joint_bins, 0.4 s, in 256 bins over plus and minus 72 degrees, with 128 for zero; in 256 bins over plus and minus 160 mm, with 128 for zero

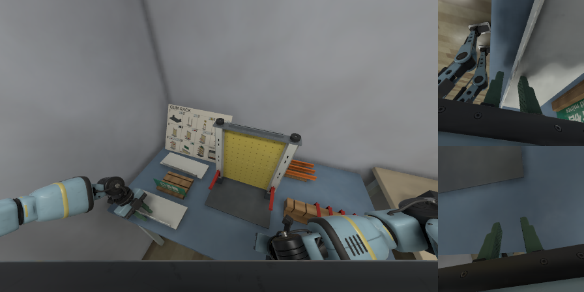R joints 70 45 -113 134 22 -79 121, 261 -164 87, 31 5 -95, -27 -95 -13, 32. L joints 69 57 -96 83 -76 54 -96, 385 324 34, -15 -39 -91, 94 -35 0, 25. Torso joints 498. Base. Head 0 43. Camera 122 0 708, 73 0 -69, 0 -100 0

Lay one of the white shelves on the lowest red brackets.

129 129 128 128 130 130 127 74 129 129 128 129 128 128 129 0 128 128 128 128 128 128
